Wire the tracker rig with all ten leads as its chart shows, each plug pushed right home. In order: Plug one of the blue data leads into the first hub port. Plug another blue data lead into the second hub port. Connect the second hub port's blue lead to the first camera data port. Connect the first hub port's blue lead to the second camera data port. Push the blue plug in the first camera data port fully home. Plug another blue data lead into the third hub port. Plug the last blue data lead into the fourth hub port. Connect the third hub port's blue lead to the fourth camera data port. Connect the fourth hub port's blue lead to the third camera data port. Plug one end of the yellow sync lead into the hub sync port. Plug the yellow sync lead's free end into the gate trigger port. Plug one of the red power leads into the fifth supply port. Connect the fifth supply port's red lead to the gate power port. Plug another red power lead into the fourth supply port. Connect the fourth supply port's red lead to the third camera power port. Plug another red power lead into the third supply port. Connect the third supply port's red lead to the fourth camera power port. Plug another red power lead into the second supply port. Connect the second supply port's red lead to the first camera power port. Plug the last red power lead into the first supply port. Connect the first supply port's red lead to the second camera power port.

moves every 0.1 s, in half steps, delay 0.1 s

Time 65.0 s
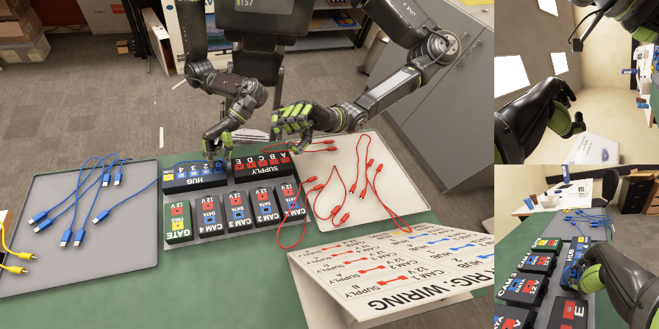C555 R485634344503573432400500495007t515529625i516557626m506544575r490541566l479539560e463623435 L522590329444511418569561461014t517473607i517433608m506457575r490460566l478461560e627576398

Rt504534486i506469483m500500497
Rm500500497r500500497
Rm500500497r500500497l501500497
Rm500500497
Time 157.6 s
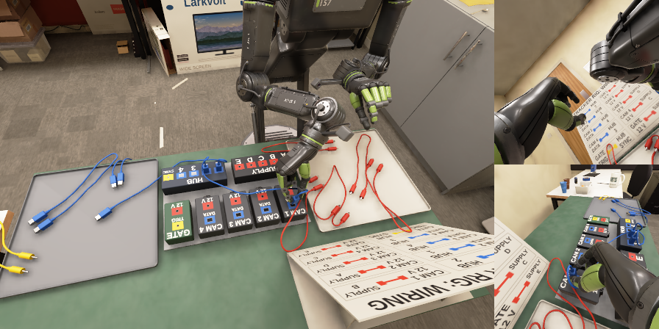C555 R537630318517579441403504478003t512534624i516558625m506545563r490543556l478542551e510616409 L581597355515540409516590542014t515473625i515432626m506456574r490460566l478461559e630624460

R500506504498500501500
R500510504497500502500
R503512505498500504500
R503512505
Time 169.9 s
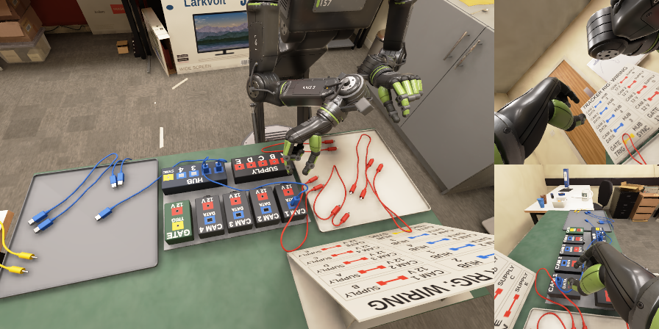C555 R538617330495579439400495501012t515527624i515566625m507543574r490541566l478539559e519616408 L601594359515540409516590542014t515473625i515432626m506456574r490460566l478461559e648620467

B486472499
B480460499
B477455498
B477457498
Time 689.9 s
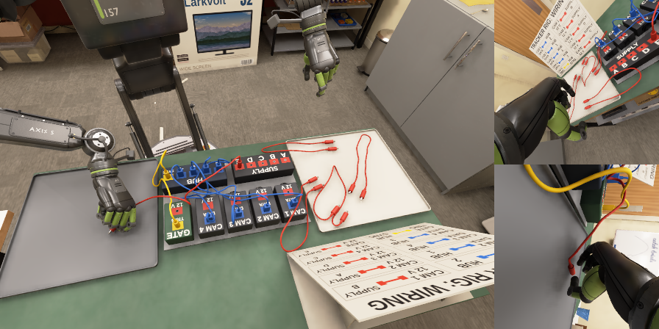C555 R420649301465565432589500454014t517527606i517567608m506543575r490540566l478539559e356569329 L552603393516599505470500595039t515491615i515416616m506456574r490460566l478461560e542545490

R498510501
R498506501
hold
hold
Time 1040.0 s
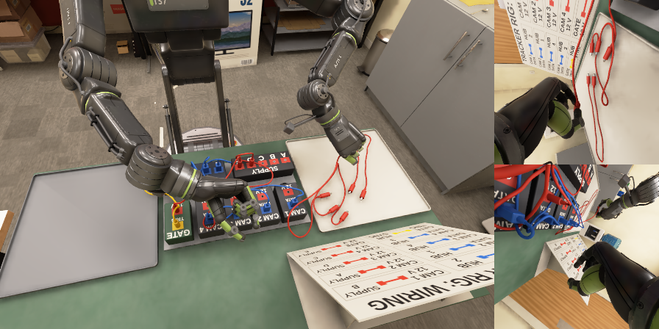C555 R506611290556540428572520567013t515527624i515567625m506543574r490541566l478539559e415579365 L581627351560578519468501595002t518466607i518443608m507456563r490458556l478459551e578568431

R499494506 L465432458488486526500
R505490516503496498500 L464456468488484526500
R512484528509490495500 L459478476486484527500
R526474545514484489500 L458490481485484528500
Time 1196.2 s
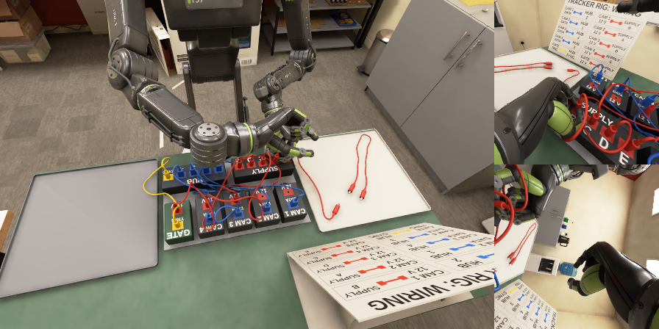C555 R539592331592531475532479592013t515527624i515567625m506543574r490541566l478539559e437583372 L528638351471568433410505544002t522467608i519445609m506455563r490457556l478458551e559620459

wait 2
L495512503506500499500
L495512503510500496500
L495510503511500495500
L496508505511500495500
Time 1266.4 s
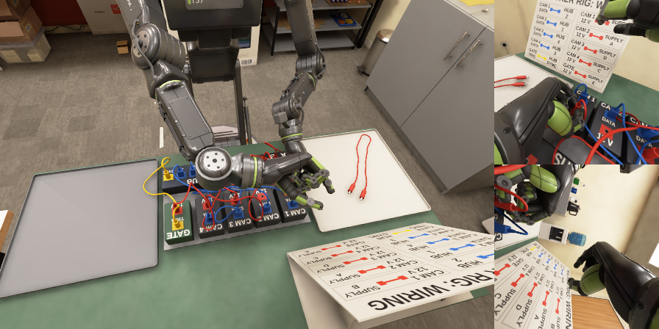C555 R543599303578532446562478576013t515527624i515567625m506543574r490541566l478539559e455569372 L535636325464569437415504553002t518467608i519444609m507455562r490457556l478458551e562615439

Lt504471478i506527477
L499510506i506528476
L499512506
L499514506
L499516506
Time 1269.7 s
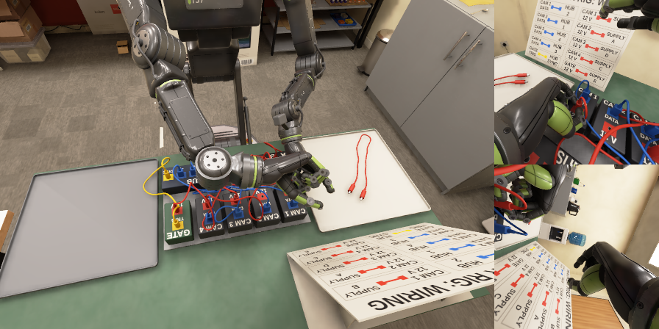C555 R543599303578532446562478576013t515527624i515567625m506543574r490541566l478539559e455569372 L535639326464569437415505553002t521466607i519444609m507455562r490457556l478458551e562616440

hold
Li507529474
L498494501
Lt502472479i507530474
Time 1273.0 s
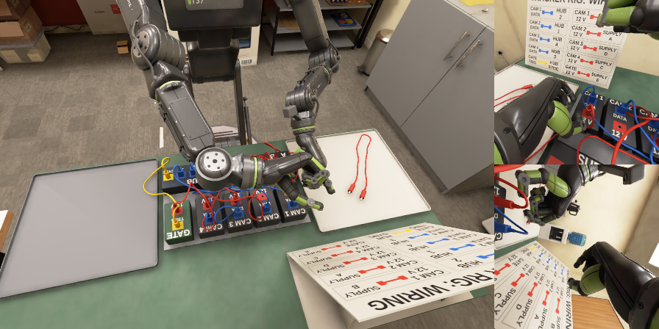C555 R543599303578532446562478576013t515527624i515567625m506543574r490541566l478539559e455569372 L540634330463579451422503563012t517472607i517434608m506457574r490460566l479461559e572609438

L486516497507508493500
L488512496506506494500
L490506499504504495500
hold
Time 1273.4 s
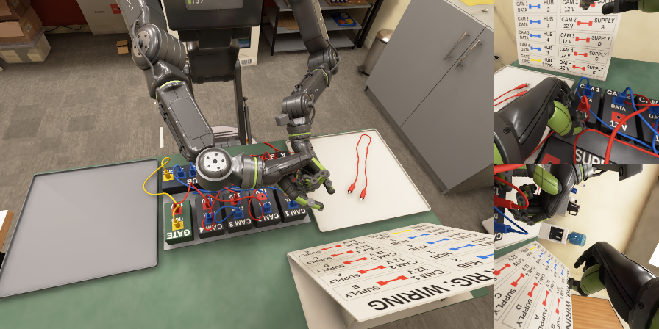C555 R543599303578532446562478576013t515527624i515567625m506543574r490541566l478539559e455569372 L537639329465583458427503568012t517472607i517434608m506457574r490460566l479461559e570609435

L498498501
hold
hold
L496498500
L494500499
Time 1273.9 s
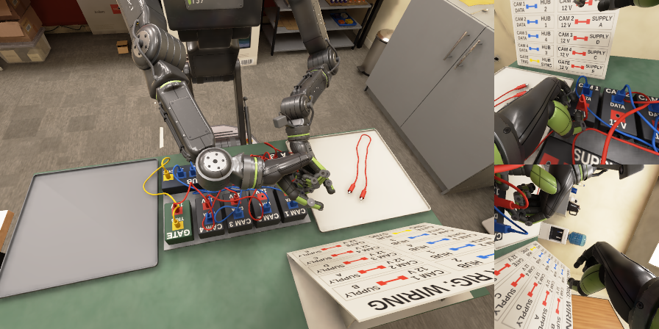C555 R543599303578532446562478576013t515527624i515567625m506543574r490541566l478539559e455569372 L537639329465584458427503568012t517472607i517434608m506457574r490460566l479461559e570609435

L493500497
L492500495
L492500495
L491498494
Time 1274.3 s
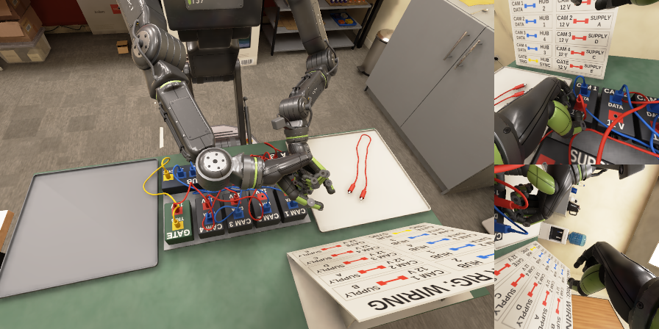C555 R543599303578532446562478576013t515527624i515567625m506543574r490541566l478539559e455569372 L535640328465584458427503568012t517472607i517434608m506457574r490460566l479461559e569609434

L490498495
L490498495
L491498494
L492498495
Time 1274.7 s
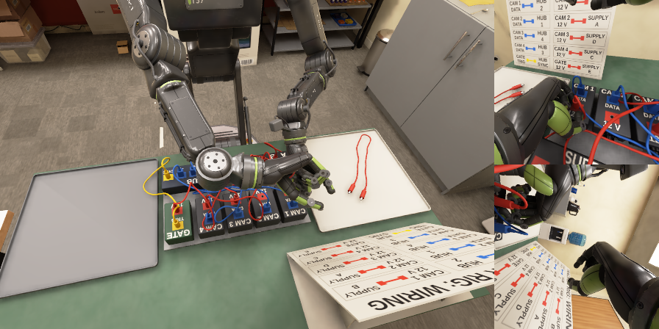C555 R543599303578532446562478576013t515527624i515567625m506543574r490541566l478539559e455569372 L534640326465584458427503568012t517472607i517434608m506457574r490460566l479461559e568609432

L493498497i500501500
L494498499t501499499
hold
hold
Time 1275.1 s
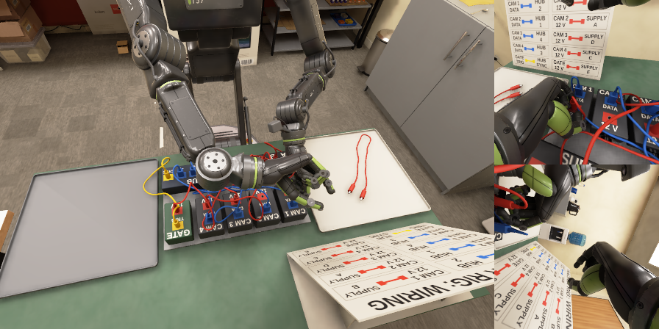C555 R543599303578532446562478576013t515527624i515567625m506543574r490541566l478539559e455569372 L533640325465584458427503568011t518471606i517434608m506457574r490460566l479461559e567609431

hold
hold
Lt500500501
L496498500i500501500
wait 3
L499498503
L502496503498498501500t500501500
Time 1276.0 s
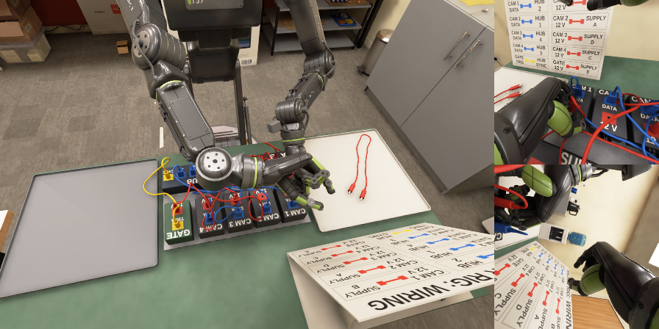C555 R543599303578532446562478576013t515527624i515567625m506543574r490541566l478539559e455569372 L533640325465584458427503568011t518471607i517434608m506457574r490460566l479461559e567609431

L503494505497494502500
L504490507497492502500
L503486505497492502500
L502486503497490502500
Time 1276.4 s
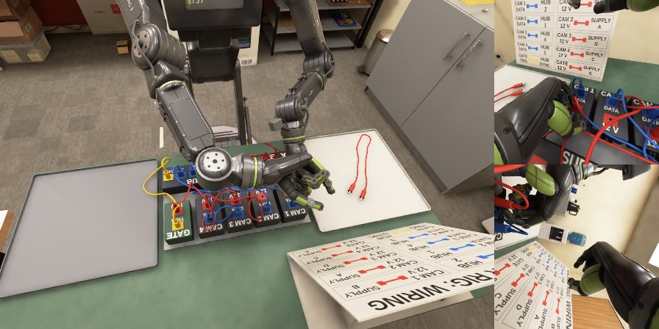C555 R543599303578532446562478576013t515527624i515567625m506543574r490541566l478539559e455569372 L534638326465582455424503564012t518472607i517435608m506457574r490460566l479461559e566610433

L499490503498490504500
L498492501498494504500i500499500
hold
L498496501499498498500
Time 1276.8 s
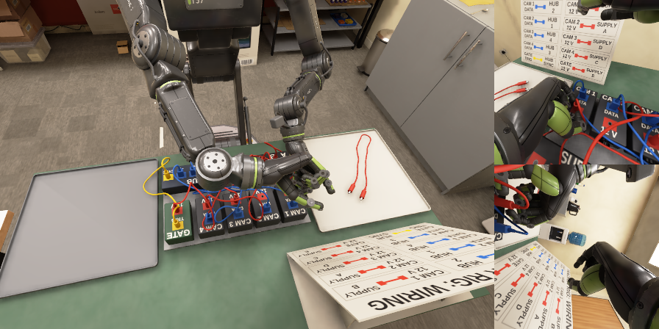C555 R543599303578532446562478576013t515527624i515567625m506543574r490541566l478539559e455569372 L534637326466581452420503561012t518472607i517434608m506457574r490460566l479461559e565611433

hold
L497498502500500500500i500501500
Lt500495500i501505500
L500498500
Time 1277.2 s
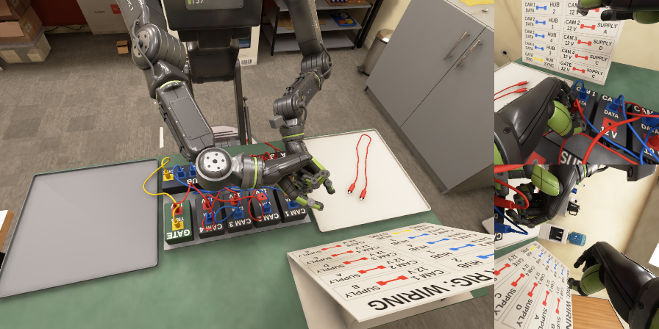C555 R543599303578532446562478576013t515527624i515567625m506543574r490541566l478539559e455569372 L534637326467581452420503560011t518472607i518435608m506456574r490460566l479461559e565611433

Li500505500
Lt500498500i500505500
Li500505500
Lt500498500i501505500
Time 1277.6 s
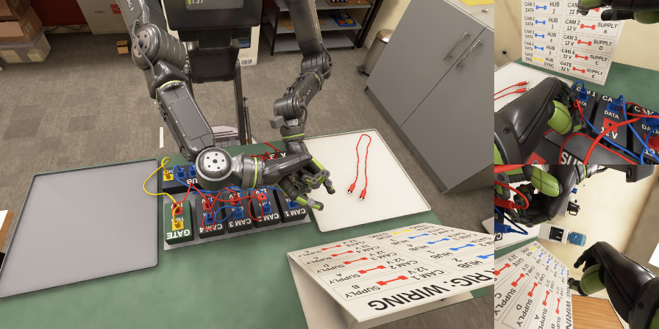C555 R543599303578532446562478576013t515527624i515567625m506543574r490541566l478539559e455569372 L535637326466581452420503560004t517467607i518440608m506457574r490460566l479461559e565611433

Lt500497500i500500499
Lt500500499i500502499
Lt501498498i501505498m500500499r500500499l500500499
Lt501495497i501507497m500500497r500500497l500500497
Lt501494497i502507496
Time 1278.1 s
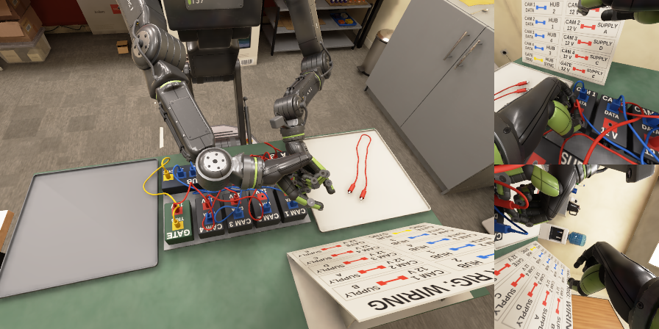C555 R543599303578532446562478576013t515527624i515567625m506543574r490541566l478539559e455569372 L535637326467581452420503560003t517467606i518442608m506457574r490460566l479461559e565611433

Lt501492496i502509495m500500497r500500497
Lt502486493i503514492m500500497r500500497l501499498
Lt502482490i503518488m500500497l501499498
Lm500500497r500500497l501499498
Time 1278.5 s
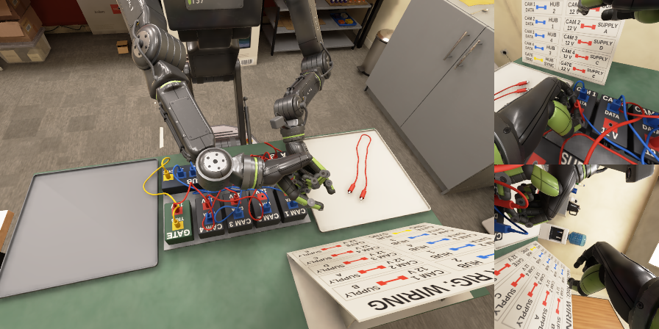C555 R543599303578532446562478576013t515527624i515567625m506543574r490541566l478539559e455569372 L535637326467581452420503560001t518466606i519443608m506456570r490460562l479461556e565611433

Lt502481489m500500497r500500497l500500498
Li504519488m500500497l500500498
Lm500500497r500499498l500500498
Lm500500497l500499498
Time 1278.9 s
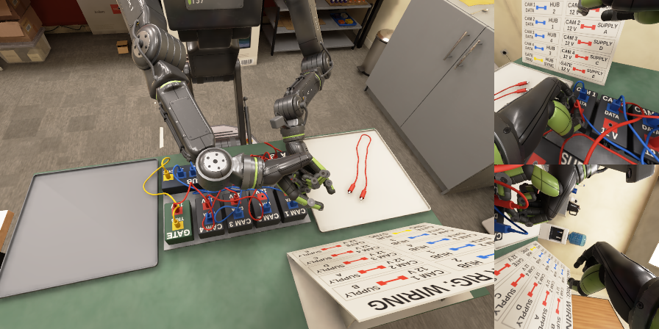C555 R543599303578532446562478576013t515527624i515567625m506543574r490541566l478539559e455569372 L535637326467581451420503560001t518466606i518443609m506456566r490460559l479460553e565611433

hold
Li504519487m500499498r499499499
L497496502
hold
L497492502r500499499l500499499
L497488502
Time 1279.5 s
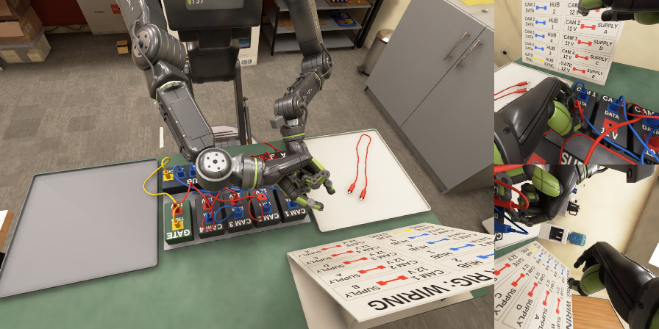C555 R543599303578532446562478576013t515527624i515567625m506543574r490541566l478539559e455569372 L535637326467581452420503560002t518466607i518443609m506455563r490459557l478459551e565611433

L497486502
L497482502
L498476501
L499478503e509492492
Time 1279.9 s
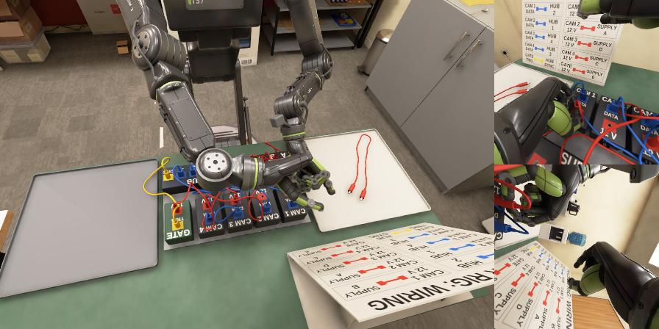C555 R543599303578532446562478576013t515527624i515567625m506543574r490541566l478539559e455569372 L535635326466581452420503560001t517465607i518443609m506455563r490458556l478458551e565611433

L501484502
L500484500
L497486499
L498490501
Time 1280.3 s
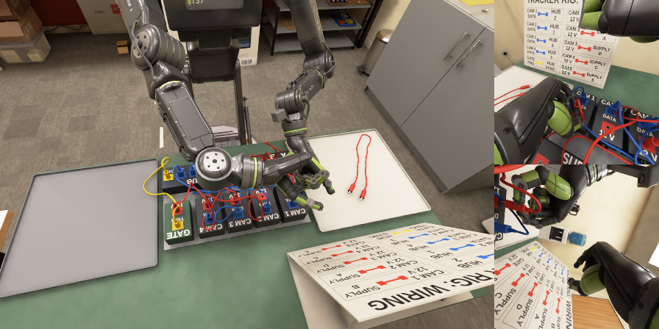C555 R543599303578532446562478576013t515527624i515567625m506543574r490541566l478539559e455569372 L535632326466581452420503560001t518465607i518443609m506455563r490458556l478458551e566610431

hold
L498496501
hold
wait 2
L497500499502502499500
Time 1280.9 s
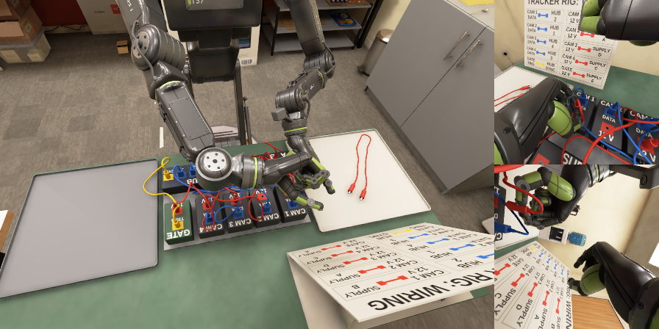C555 R543599303578532446562478576013t515527624i515567625m506543574r490541566l478539559e455569372 L535631326466581452420503560001t518465607i518443609m506455563r490458556l478458551e566610431

L495502496
L495504496502502496500
L496508498502502496500
L497508499
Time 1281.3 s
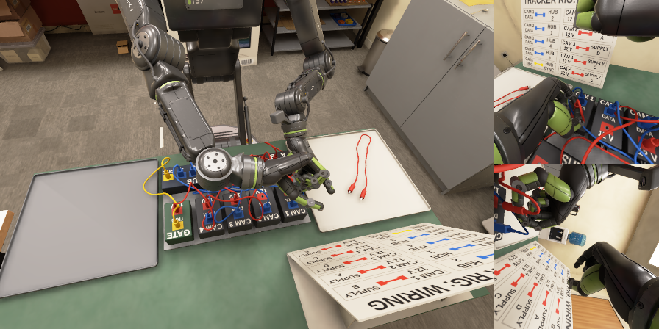C555 R543599303578532446562478576013t515527624i515567625m506543574r490541566l478539559e455569372 L534632325467582453421503561001t518465607i518443609m506455563r490458556l478458551e566609430

L498508501
L498508501
L497506502
L497502502
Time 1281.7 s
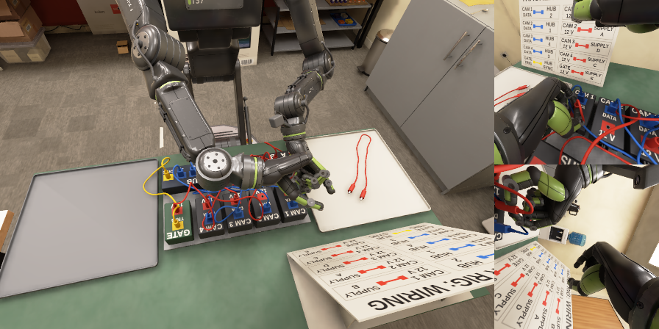C555 R543599303578532446562478576013t515527624i515567625m506543574r490541566l478539559e455569372 L534635325467582454421503562001t518465607i518443609m506455563r490458556l478458551e565610430

L499500503
L501498506
L503498508
L501498506
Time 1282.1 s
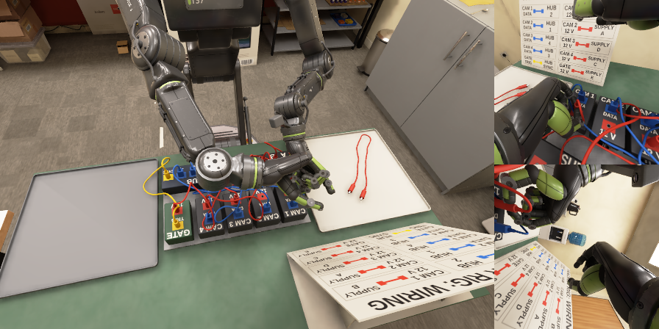C555 R543599303578532446562478576013t515527624i515567625m506543574r490541566l478539559e455569372 L535635325467582454421503562001t518465607i518443609m506455563r490458556l478458551e566610431

L500496504
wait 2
L498498501
hold
L498498501
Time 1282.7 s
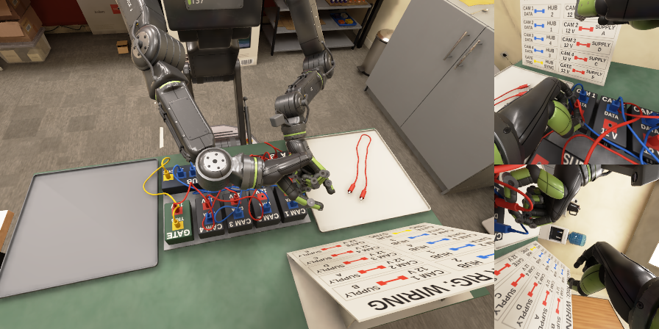C555 R543599303578532446562478576013t515527624i515567625m506543574r490541566l478539559e455569372 L535635326467582454421503562001t518465607i518443609m506455563r490458556l478458551e566610432

L498500501
L498502501
L498502501
L499502503
L499502503
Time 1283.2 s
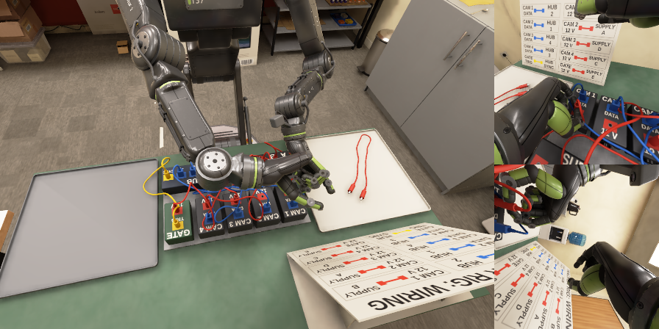C555 R543599303578532446562478576013t515527624i515567625m506543574r490541566l478539559e455569372 L535636326467582454421503562001t518465607i518443609m506455563r490458556l478458551e566610432

L498502501
hold
hold
hold
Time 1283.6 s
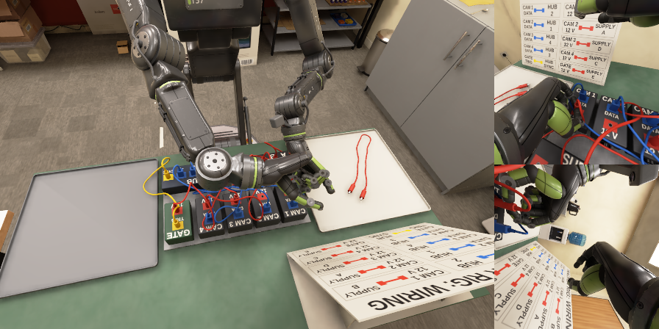C555 R543599303578532446562478576013t515527624i515567625m506543574r490541566l478539559e455569372 L535636326467582454421503562001t518465607i518443609m506455563r490458556l478458551e566610432

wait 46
L498502504
Lt503479486i505522484r500499500
L498504504t503478486
L498506504
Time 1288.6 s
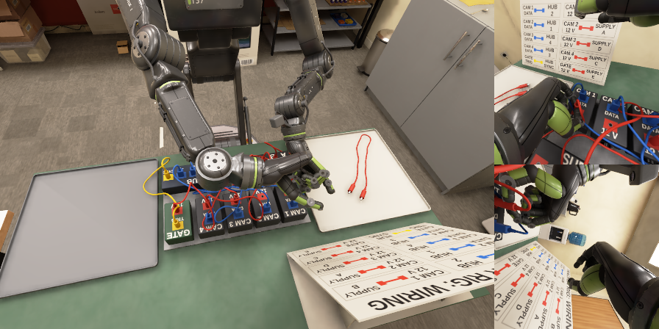C555 R543599303578532446562478576013t515527624i515567625m506543574r490541566l478539559e455569372 L535636326467582453421503562001t518465607i518443609m506455563r490458556l478458551e566610432

hold
L498506504
hold
hold
L498506504t503476483i506524481
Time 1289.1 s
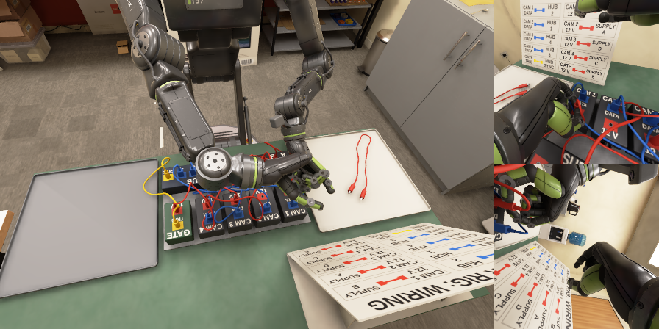C555 R543599303578532446562478576013t515527624i515567625m506543574r490541566l478539559e455569372 L535636326467582453421504562001t518465607i518443609m506455563r490457556l478458551e566610432

L498508504t503474482i506525480
L498510504t503474481i506526479
L498512504502500499500
hold
hold
L498510504
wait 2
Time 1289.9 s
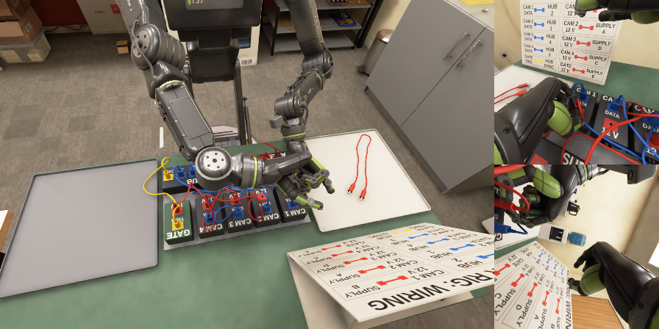C555 R543599303578532446562478576013t515527624i515567625m506543574r490541566l478539559e455569372 L535637326467582453421504562001t518465607i519442609m506455563r490457556l478458551e566610432

L498512504t504473480i507527477
hold
L498514504
L498516504
L498518504
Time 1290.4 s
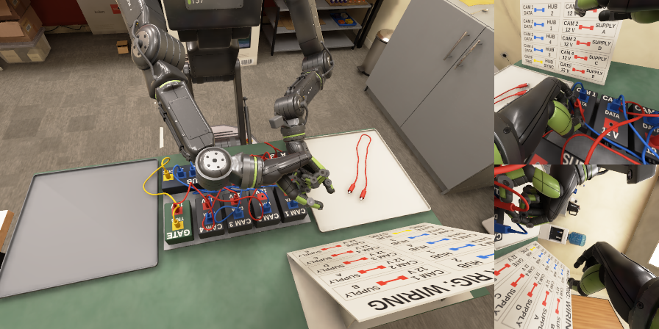C555 R543599303578532446562478576013t515527624i515567625m506543574r490541566l478539559e455569372 L535637326467582453421504562001t518465607i518442609m506455563r490457556l478458551e566611432

L498518504
hold
hold
hold
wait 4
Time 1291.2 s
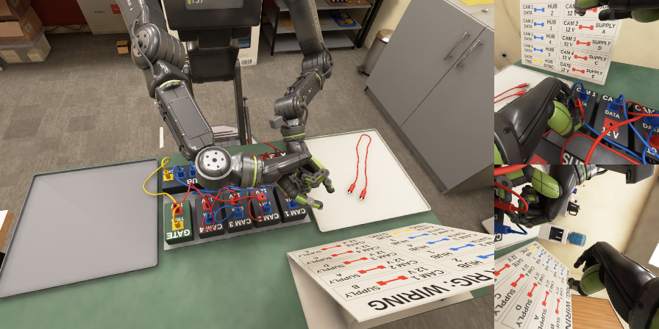C555 R543598303578532446562478576013t515527624i515567625m506543574r490541566l478539559e455569372 L535637326467582453421504562001t519465607i518442609m506455563r490457556l478458551e565611432

hold
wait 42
L498520504
L497522507
L497522507
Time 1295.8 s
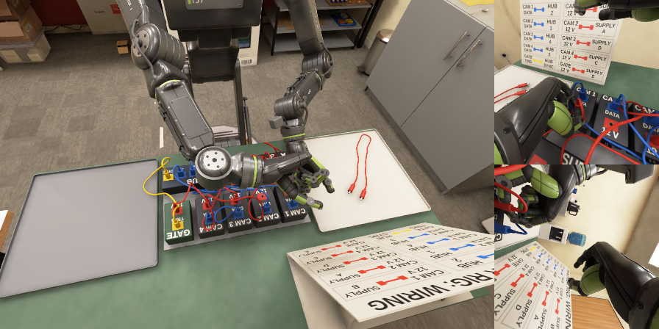C555 R543598304578532446562478576013t515527624i515567625m506543574r490541566l478539559e455569372 L535637326467582453421504562001t519465607i518442609m506455563r490457556l478458551e565611432

L497524507
hold
hold
hold
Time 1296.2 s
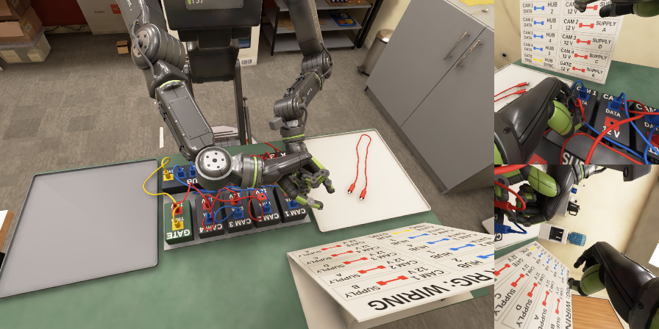C555 R543598303578532446562478576013t515527624i515567625m506543574r490541566l478539559e455569372 L535638326468582453421504562001t519465606i518442609m506455563r490457556l478458551e565611433

L497504502502500499500
L497492502500500500500
L496490500e505494497
Lt503472479i507528477
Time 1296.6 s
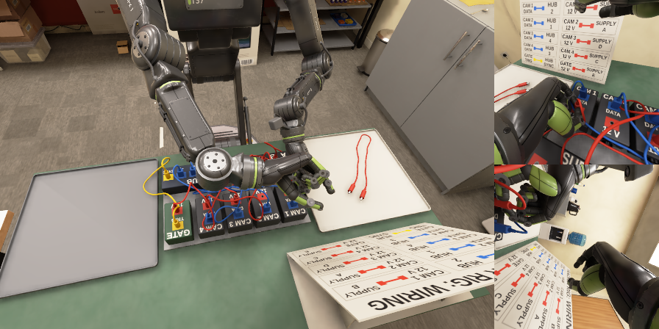C555 R543599303578532446562478576013t515527624i515567625m506543574r490541566l478539559e455569372 L535638326468582453421504561001t519465607i518442609m506455563r490457556l478458551e565611433

hold
hold
L498496501
L498500501t502480485i505522483m500500503r500501502l500501501
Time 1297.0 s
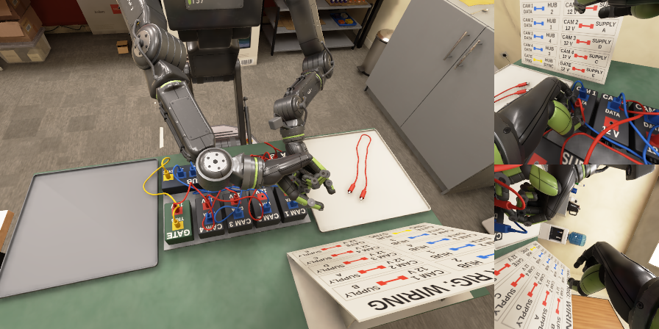C555 R543599303578532446562478576013t515527624i515567625m506543574r490541566l478539559e455568372 L535638326468582453421504562000t519464607i518442610m506455563r490457556l478458551e566610432

Lt500495494i502506493m500501506r500502506l501502505
Lt499506500i500494498m500499508l501501506
L499496503t499508501i499491498m500501508r500501507l501502507
L503490508t499509503i498491500m500500503
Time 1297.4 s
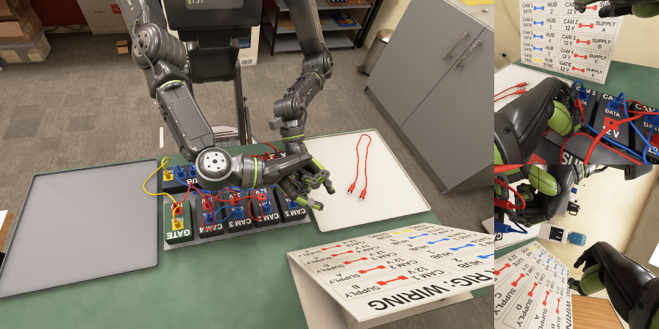C555 R543599303578532446562478576013t515527624i515567625m506543574r490541566l478539559e455568372 L535638326467582453421504562007t518468607i518438607m506456571r490459563l479460557e566610433

L507488512t499505500i498493500m500500502r500501503
L511482514t500501499m500500502r500500502l500500501
L515478512t500499498
L519474507
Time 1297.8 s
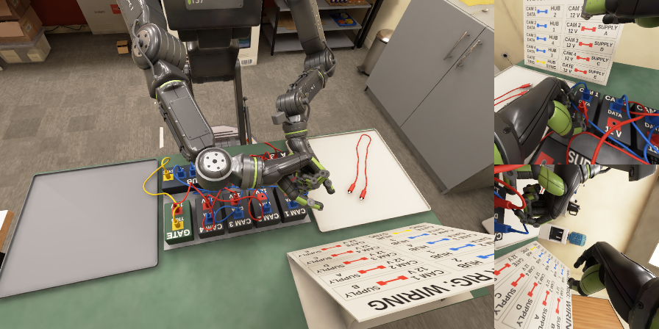C555 R543599303578532446562478576013t515527624i515567625m506543574r490541566l478539559e455568372 L537635328467582453421504562014t517473607i517432607m506456573r490460566l479461559e568610434

L522468501t500499500i500502500
L527460495i500503500
L530452491
L529446489
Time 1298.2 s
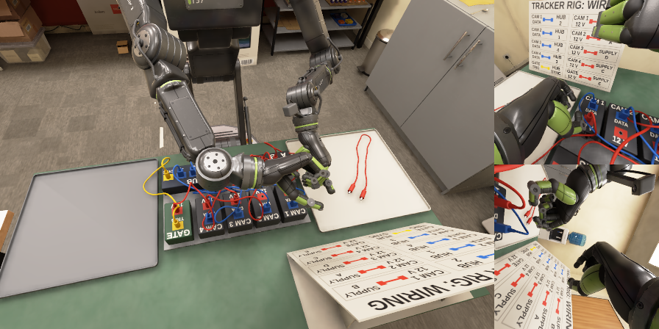C555 R543599303578532446562478576013t515527624i515567625m506543574r490541566l478539559e456568372 L543628328468582453421504562012t517472607i517433607m506456574r490459566l479461559e572608434

L524454492e521478485
L516468495
L506482499
hold
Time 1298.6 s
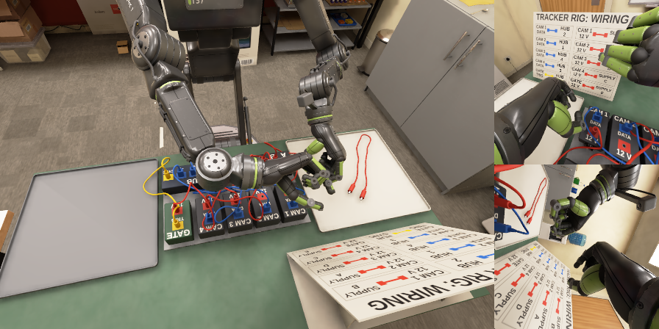C555 R543599303578532446562478576013t515527624i515567625m506543574r490541566l478539559e455569372 L548620326468582453421504562012t518472607i517434607m506456574r490459566l479461559e576604431

hold
hold
R492492514499496498500 L499498503502506499500t498513501i498488500
R487486525500490500500 L502500503502512496500t497518509i497479513
R479478539502484499500 L503500505506522494500t497518512i498481513
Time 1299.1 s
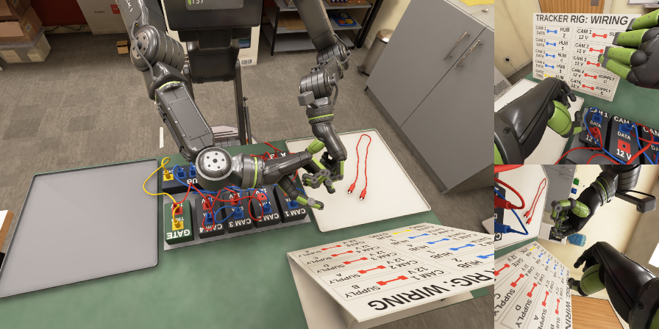C555 R543598304579531447561478577013t515527624i515567625m506543574r490541566l478539559e453571371 L548620326467582454423504563015t517474607i517432608m506456574r490459566l479461559e576603431

R476470552502478499500 L504502507509530492500
R473472559502474499500 L507502507508534490500
R472474562502470499500 L507502507508534490500t500502502
R472482562503470498500 L505504509507534489500t501502501
